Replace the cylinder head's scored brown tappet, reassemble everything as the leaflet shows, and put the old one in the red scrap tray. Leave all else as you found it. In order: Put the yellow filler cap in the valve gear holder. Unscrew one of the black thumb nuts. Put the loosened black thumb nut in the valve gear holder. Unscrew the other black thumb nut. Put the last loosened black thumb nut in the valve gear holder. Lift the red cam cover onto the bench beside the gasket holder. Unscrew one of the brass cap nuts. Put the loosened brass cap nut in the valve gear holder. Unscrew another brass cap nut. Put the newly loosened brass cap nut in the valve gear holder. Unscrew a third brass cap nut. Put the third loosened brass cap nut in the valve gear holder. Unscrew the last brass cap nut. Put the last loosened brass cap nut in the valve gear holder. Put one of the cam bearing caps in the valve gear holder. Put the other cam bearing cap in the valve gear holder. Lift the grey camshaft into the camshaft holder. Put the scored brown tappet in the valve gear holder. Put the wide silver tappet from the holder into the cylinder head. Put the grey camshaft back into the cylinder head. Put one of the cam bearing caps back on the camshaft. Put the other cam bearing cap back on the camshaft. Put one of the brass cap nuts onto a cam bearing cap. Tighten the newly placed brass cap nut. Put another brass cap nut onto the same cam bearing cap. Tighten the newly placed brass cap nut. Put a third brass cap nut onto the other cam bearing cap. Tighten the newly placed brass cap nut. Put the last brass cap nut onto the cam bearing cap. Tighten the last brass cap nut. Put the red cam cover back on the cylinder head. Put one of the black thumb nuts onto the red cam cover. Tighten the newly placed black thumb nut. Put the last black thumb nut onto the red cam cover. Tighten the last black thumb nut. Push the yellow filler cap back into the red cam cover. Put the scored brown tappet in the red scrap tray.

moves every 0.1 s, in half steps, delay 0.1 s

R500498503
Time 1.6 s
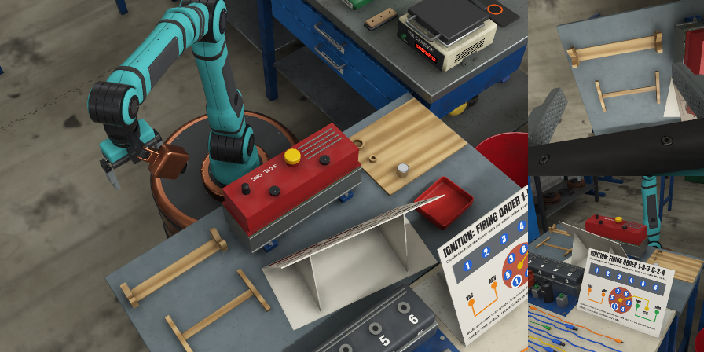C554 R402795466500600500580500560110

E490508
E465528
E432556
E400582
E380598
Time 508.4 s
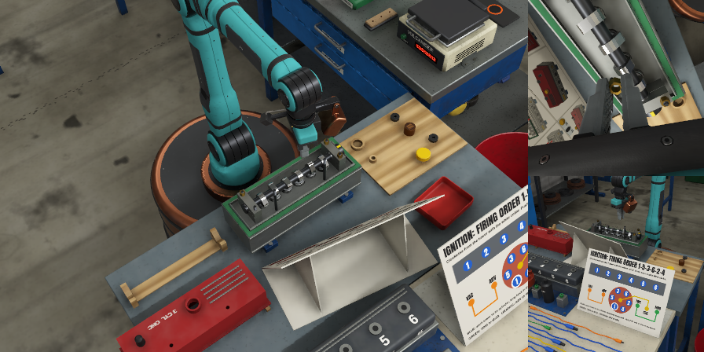C554 R493831499501600500470500595012

R404492413499464504500
R406498415499460502500
R410506418499458502500
R418516427499456502500
R430528438499456502500
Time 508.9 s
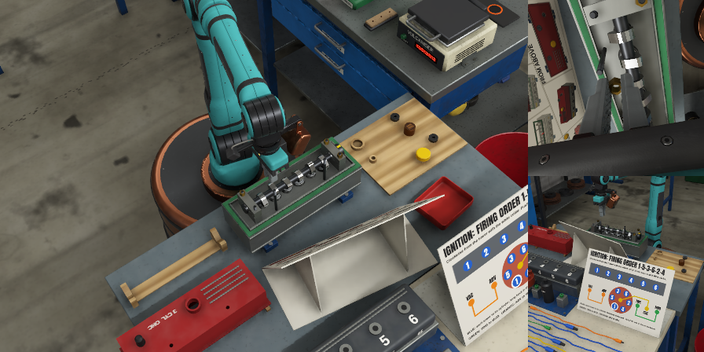C554 R472831480501600501441500581012

R448538452499458502500
R463548466499460502500
R480548481499468501500
R490542493499480501500
R497526500498490501500
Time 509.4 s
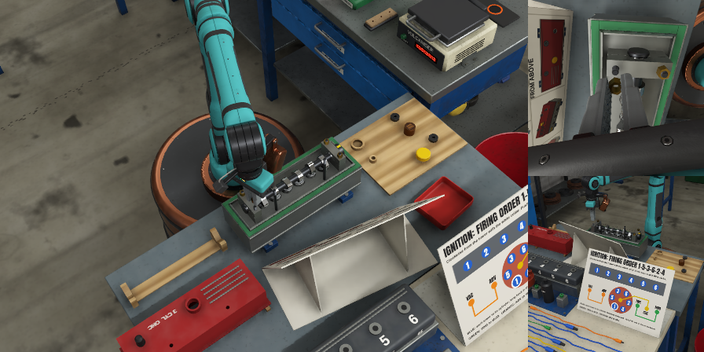C554 R464841473500600500421500562012

hold
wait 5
R502500503
hold
hold
hold
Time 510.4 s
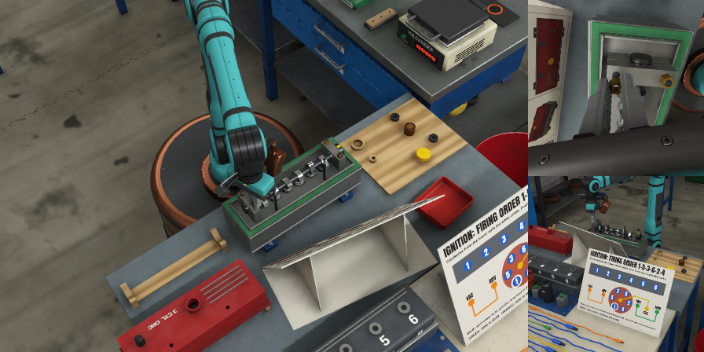C554 R464843473500600500420500560012

hold
R500502503
R500506503
R500508503
R500508503
R500508503
R500508503
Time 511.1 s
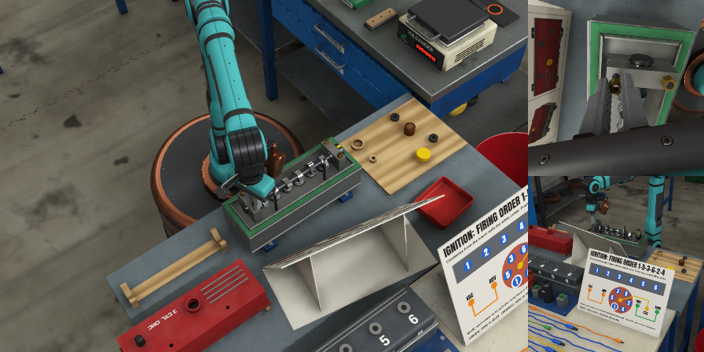C554 R464845473500600500420500560012

R500510503
R500508503
R500506503
hold
hold
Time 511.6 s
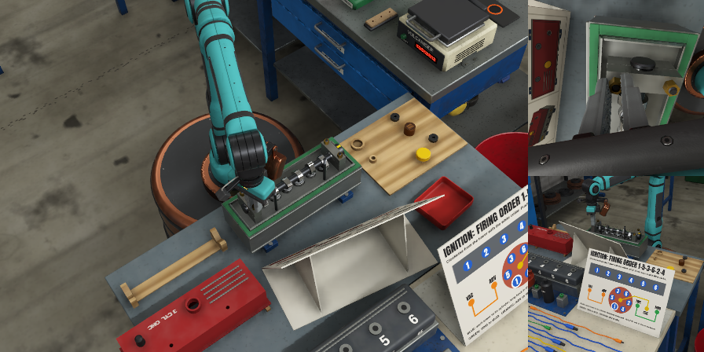C554 R464847473500600500420500560012

R500500503500546500500
R500500503500590500500
R500500503500622500500
R499500504500628500500
R498500504500630500500
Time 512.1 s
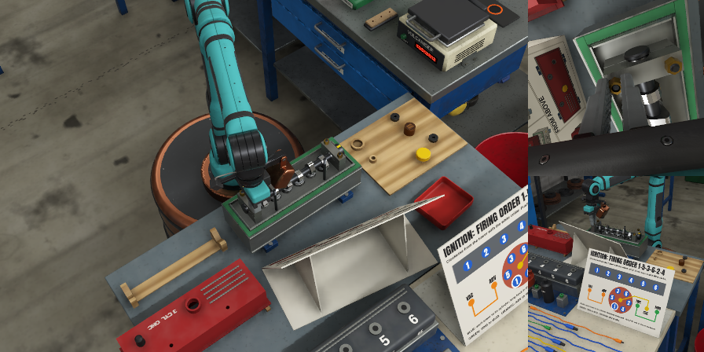C554 R464847473500600500463500593012

R499500504501630498500
R500500504500630500500
R499500504500630500500
R499500503500630500500
R499500503500630500500
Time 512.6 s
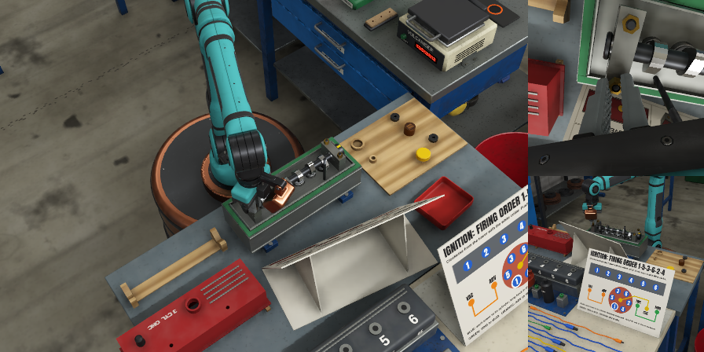C554 R464847473500600500568500574012

R500500503500630500500
R499500504500630500500
R498500504500630500500
R499500504500630500500
R500500504500630500500
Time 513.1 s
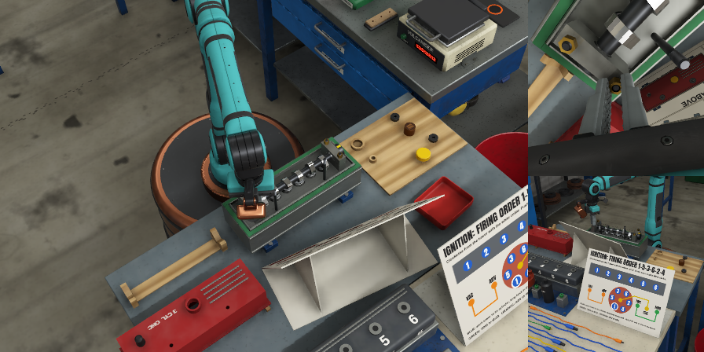C554 R464847473500600500598499481012

R499500504500630500500
R499500503502630499500
R499500503502630499500
R499500504501630501500
R500500504502630501500
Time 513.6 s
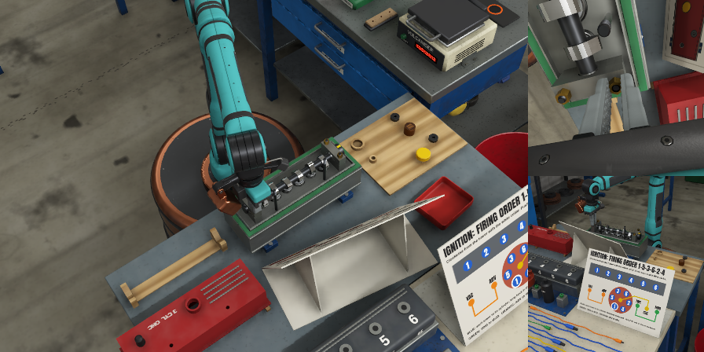C554 R464847473501600499544499410012

R499500504502630501500
R499500504502630500500
R498500504502630500500
R499500504502622499500
R499500503500584500500
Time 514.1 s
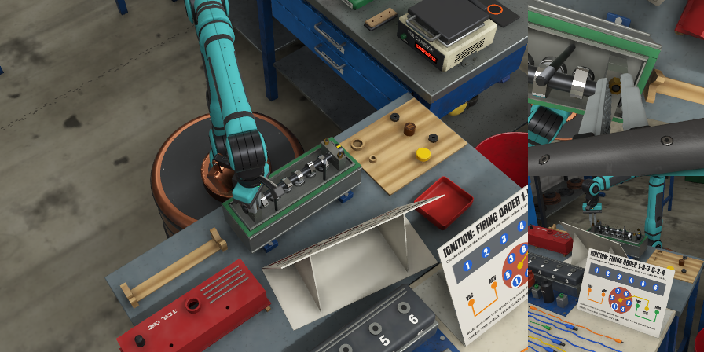C554 R464847473500600500439500421012

R500500503500542500500
hold
hold
hold
R500498503
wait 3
R500498503500500500514
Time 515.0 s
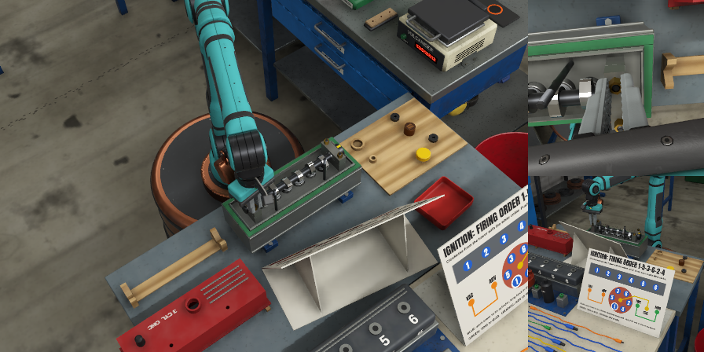C554 R464847473500600500425500433012

R500498503500500500511
R500498503500498500500
R499498501500464500500
R499498501500424500500
R500498503500390500500
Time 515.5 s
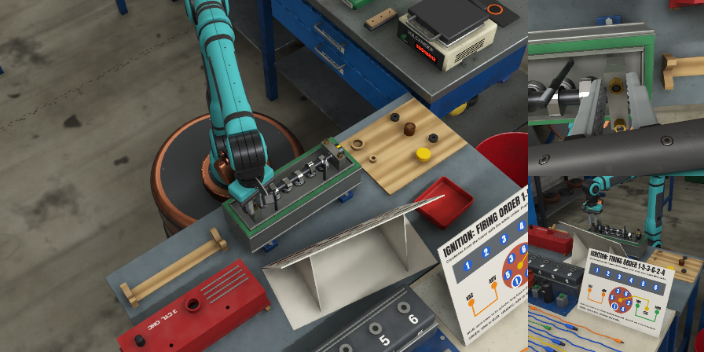C554 R464848473500600500434500425023

R500498503500378500500
R500498504500374500500
R499498502500374500500
R500498502498374500500
R500498502498374500500
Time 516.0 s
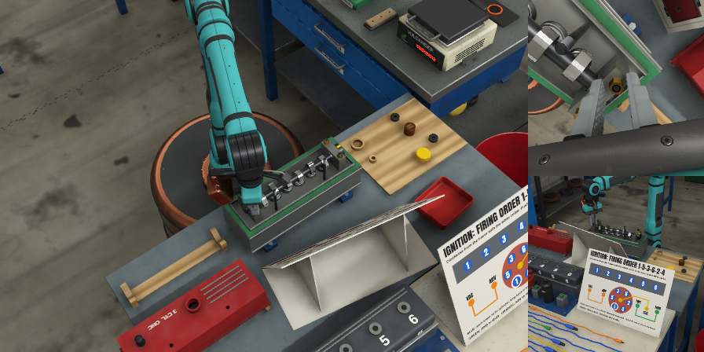C554 R464848473500600500515500401023

R501498504498372499500
R501496503500372500500
R500496503500372500500
R498498501500374500500
R499498503498374501500
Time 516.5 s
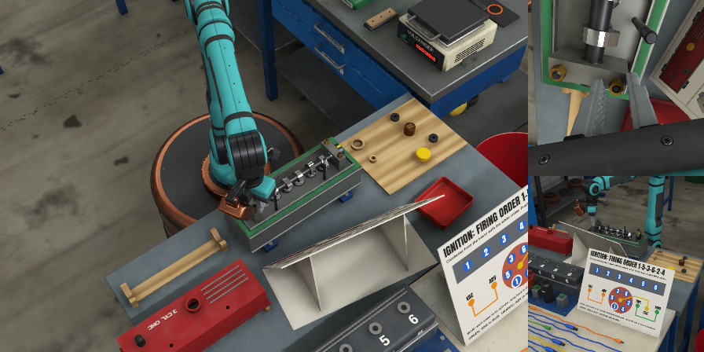C554 R464848473500600500595500469023

R498498502498374500500
R500496502500374500500
R500498502500374500500
R499498502500372500500
R501498503500372500500
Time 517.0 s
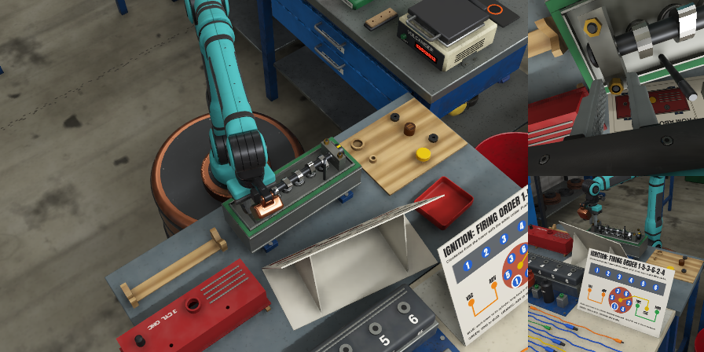C554 R464848473500600500577500563023

R500496503500374500500
R499496503500374500500
R499496503500374500500
R500498502500372500500
R500498502500374500500
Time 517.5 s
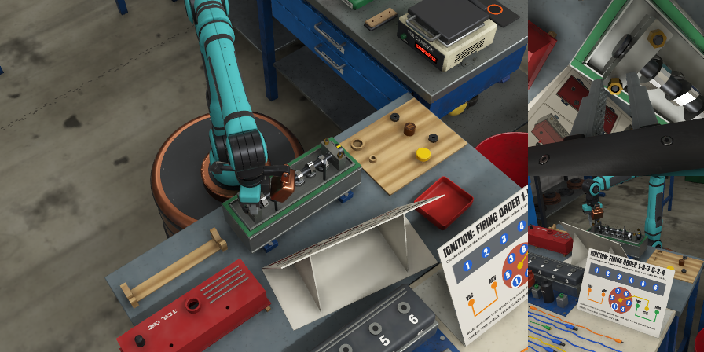C554 R464847473500600499488501599023

R500498502500374500500
R499498502500374500500
R500498503502374501500
R500498503501404501500
R501498502500448500500
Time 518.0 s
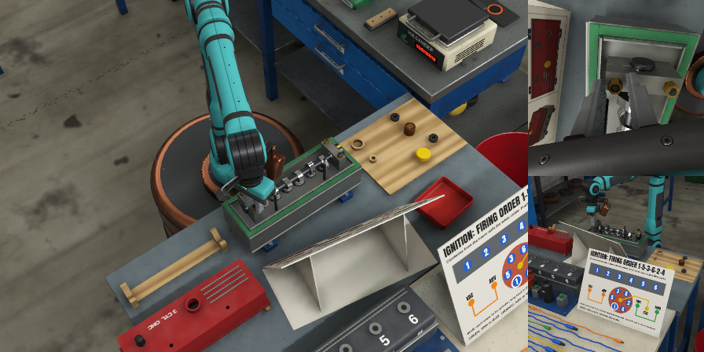C554 R464847473500600500414501552023

hold
R499498503500498500477
hold
hold
hold
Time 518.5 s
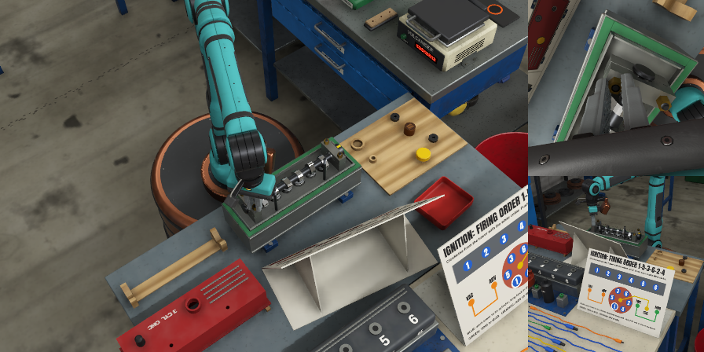C554 R464848473500600500405500531012

R499496503500502500500
R499496503500532500500
R499496503500576500500
R499496503500610500500
R499496503500624500500
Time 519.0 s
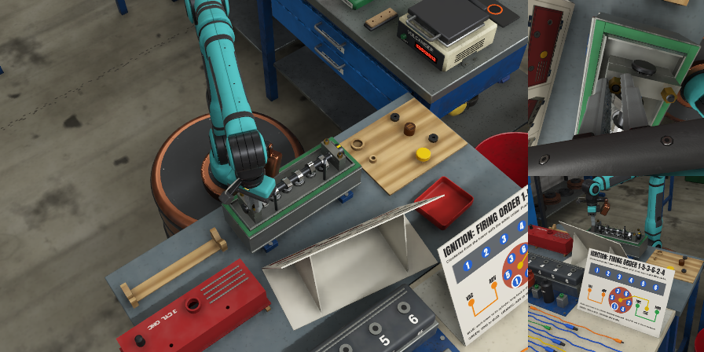C554 R464848473500600500417500556012

R500496503500628500500
R499496502500628500500
R498496504500628500500
R499496504500628500500
R498496504500628500500
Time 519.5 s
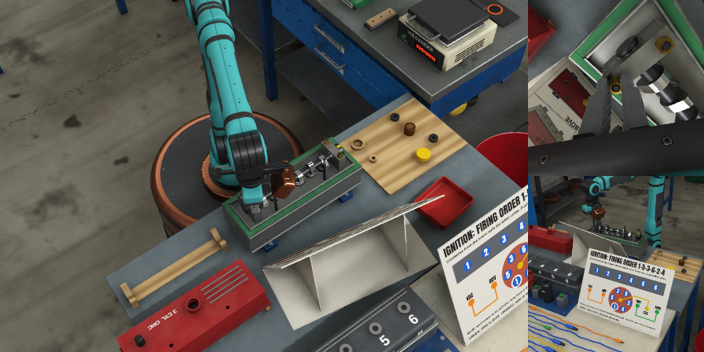C554 R464848473500600500502500600012

R499496504500628500500
R499496503500628500500
R498496504500628500500
R498496504500628500500
R499496504500628500500
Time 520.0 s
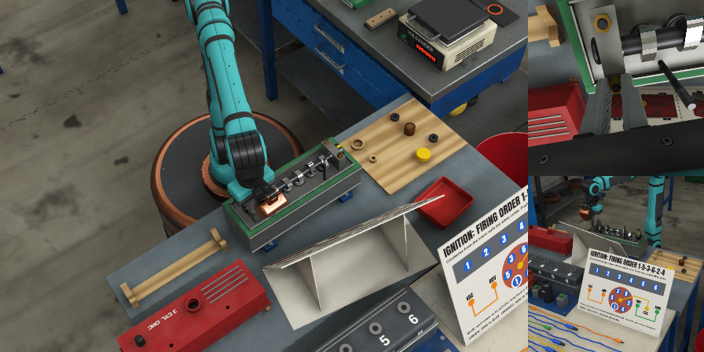C554 R464848472501600500586500552012

R498496504500628500500
R499496504502628500500
R500496504502628500500
R499496504502628500500
R500496504500628500500
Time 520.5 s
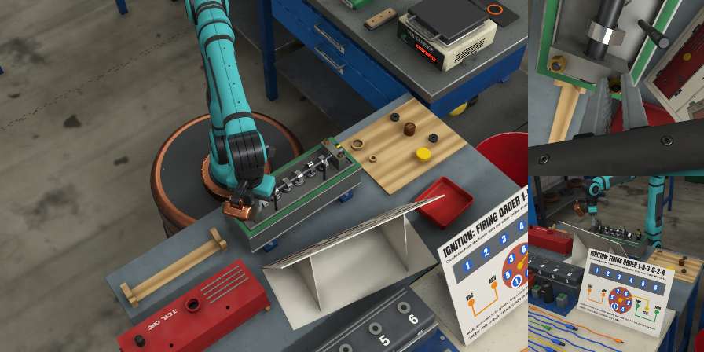C554 R464848472500600500589499455012

R500496504500628500500
R500496503500628500500
R499496504502628501500
R500496504502626501500
R499496504500626500500
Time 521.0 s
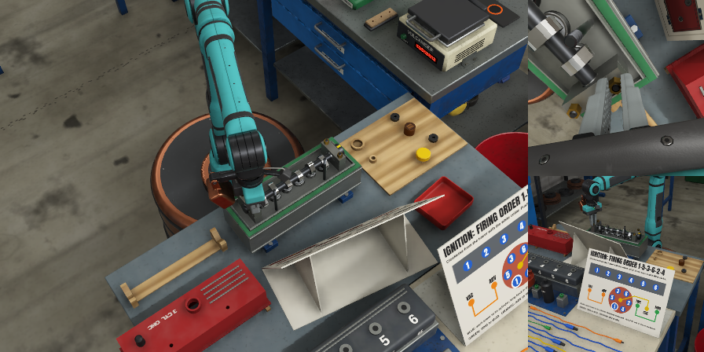C554 R464848473500600499509499400012

R500496504500626498500
R501496504502626498500
R499496503502596499500
R500496503502552499500
hold
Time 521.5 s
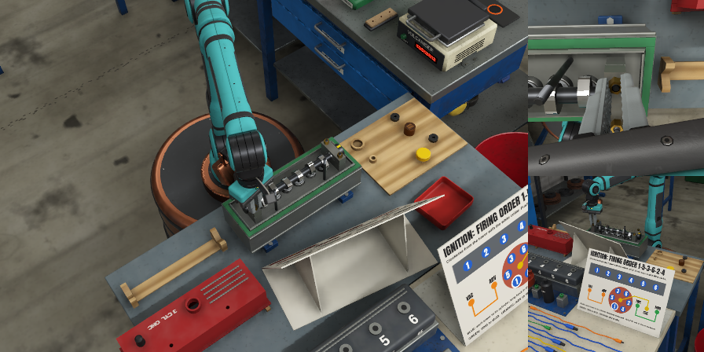C554 R464848473500600500428500431012

hold
R500496503500500500500
hold
R500496503500500500514
R500496503500500500511
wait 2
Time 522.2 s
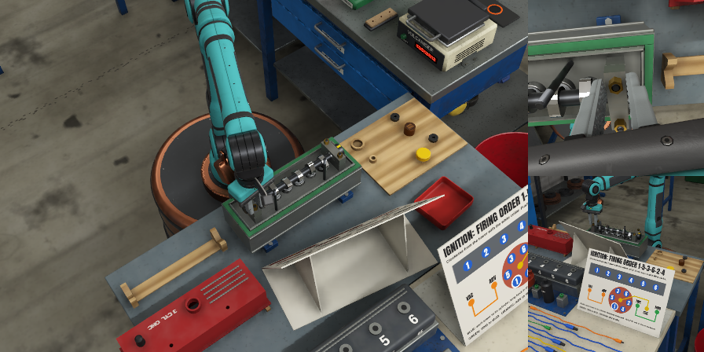C554 R464848473500600500426500433026

R500500503500498500500
R500498503500468500500
R500498503500424500500
R499498501500390500500
R498498501500376500500
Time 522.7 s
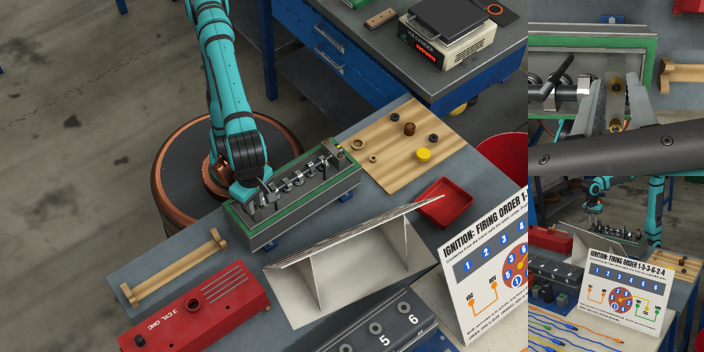C554 R464848473500600500447500415023

R499498503498374501500
R501498504498374501500
R500498504498374500500
R500498502500372500500
R499496502500372500500
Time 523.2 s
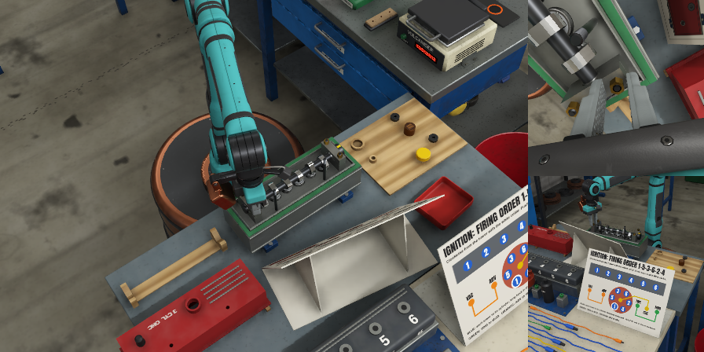C554 R464848473500600500534500406023

R499496502500372500500
R500498503499374499500
R500498503500374500500
R501498502500374500500
R500498502498374500500
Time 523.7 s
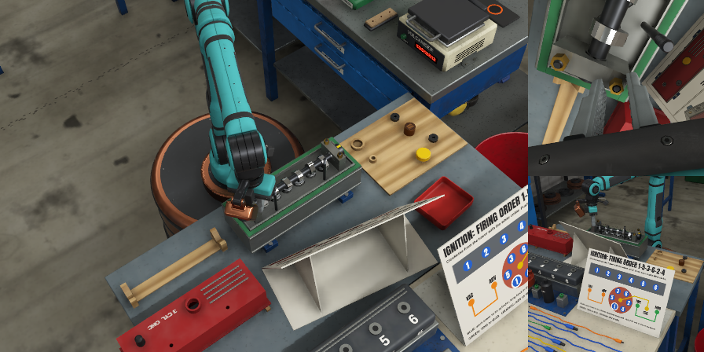C554 R464848473500600500598500479023

R500498502498374500500
R499498504500372500500
R499496502500372500500
R499498502500372500500
R499498501500374500500
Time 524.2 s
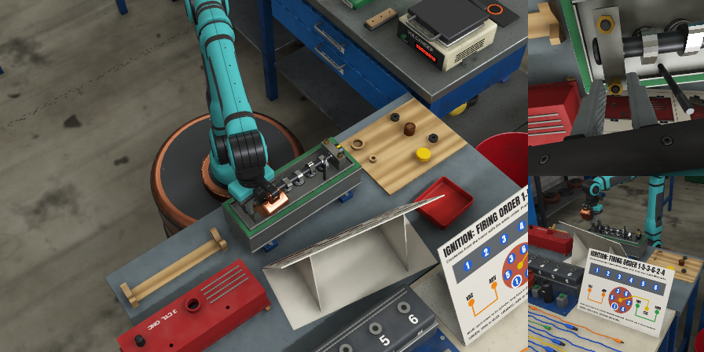C554 R464848473500600500563500578023

R499498503500374500500
R501498502500374500500
R500496502500374500500
R500498502500374500500
R500498502500372500500
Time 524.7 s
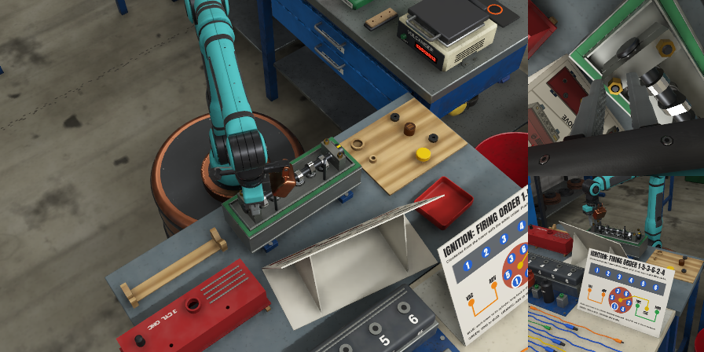C554 R464848473500600499468501595023

R499498502500372500500
R500496503500374500500
R500496503501406501500
R499498503501450502500
R499498503500484500500
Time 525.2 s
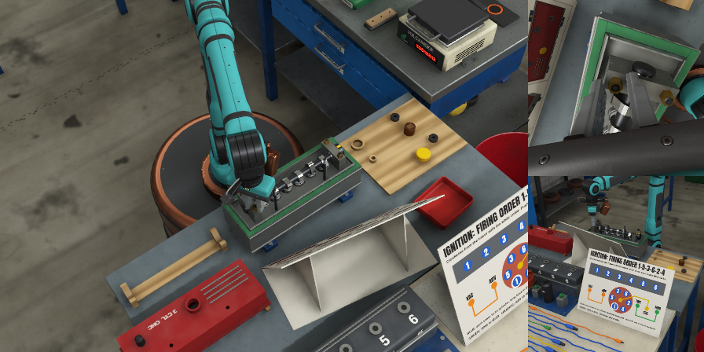C554 R464848473500600500407501538023

R501498502500498500477
R501498502500500500500
R501498502
hold
R499498503500502500500
R499498503500532500500
